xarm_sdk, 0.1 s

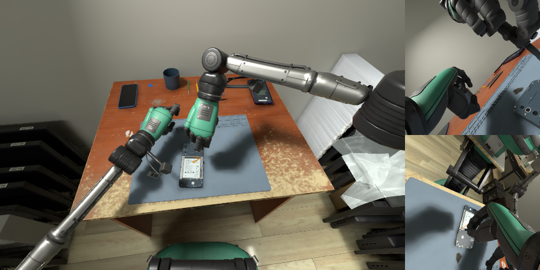R 430 -5 847, 9 8 -99, -96 26 -7, 0, tips 13 38 124, 21 48 122, 4 54 123, -9 33 67, -19 34 62. L 549 96 824, 73 -26 -63, -52 38 -76, 10, tips 17 -29 107, 18 -65 108, 6 -43 74, -10 -40 66, -21 -40 60. Base. Head 0 44. Camera 148 0 1257, 60 0 -80, 0 -100 0
right.set_servo_cartesian([429.8, -5.3, 847.3, -176.2, 5.5, -104.7])
right.set_gripper_position(0)
right.move_thumb(12.7, 38.2, 124.5)
right.move_index(20.6, 48.1, 122.5)
right.move_middle(4.1, 54.1, 122.8)
right.move_ring(-8.8, 32.6, 67.2)
right.move_little(-19.3, 34.1, 62.4)
left.set_servo_cartesian([548.6, 95.5, 824.2, -129.7, 8.2, -116.4])
left.set_gripper_position(92)
left.move_thumb(17.3, -28.9, 106.6)
left.move_index(17.8, -65.4, 108.1)
left.move_middle(5.9, -43.2, 73.9)
left.move_ring(-9.7, -39.9, 65.8)
left.move_little(-20.9, -39.5, 59.5)
base.move(0.0, 0.0, 0.0)
head.move(0.1, 43.9)

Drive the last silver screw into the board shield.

right.set_servo_cartesian([429.0, -5.3, 846.9, -176.2, 5.5, -106.7])
right.set_gripper_position(4)
right.move_thumb(11.0, 46.1, 121.7)
right.move_index(20.3, 46.6, 122.0)
right.move_middle(4.7, 49.0, 120.3)
right.move_ring(-9.0, 32.6, 66.8)
right.move_little(-18.3, 34.2, 62.6)
left.set_servo_cartesian([548.5, 95.4, 824.3, -129.8, 8.3, -116.4])
left.set_gripper_position(91)
left.move_thumb(17.3, -28.4, 106.8)
left.move_index(17.8, -64.7, 108.0)
left.move_middle(5.8, -43.3, 74.1)
left.move_ring(-9.7, -40.3, 65.1)
left.move_little(-20.7, -39.5, 59.7)
base.move(0.0, 0.1, 0.0)
head.move(0.2, 43.9)
